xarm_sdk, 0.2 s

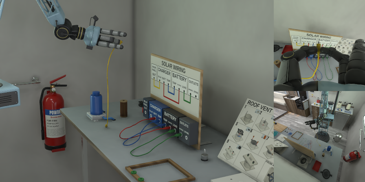R 703 -94 487, 86 -43 -27, -38 -90 20, 6, tips 0 -18 158, 30 116 164, 0 12 160, -30 121 161. Camera -490 -1793 780, 59 77 -25, 79 -61 0
arm.set_servo_cartesian([703.5, -93.9, 486.5, 142.7, -70.2, 12.7])
arm.set_gripper_position(34)
arm.move_thumb(0.0, -17.6, 158.5)
arm.move_index(30.3, 116.2, 164.3)
arm.move_middle(0.0, 11.7, 160.1)
arm.move_ring(-30.3, 120.7, 160.7)

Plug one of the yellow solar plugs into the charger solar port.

arm.set_servo_cartesian([696.0, -113.4, 477.2, 145.0, -68.9, 10.1])
arm.set_gripper_position(0)
arm.move_thumb(0.0, -8.2, 152.8)
arm.move_index(30.3, 120.2, 160.8)
arm.move_middle(0.0, -2.7, 151.7)
arm.move_ring(-30.3, 121.9, 159.4)
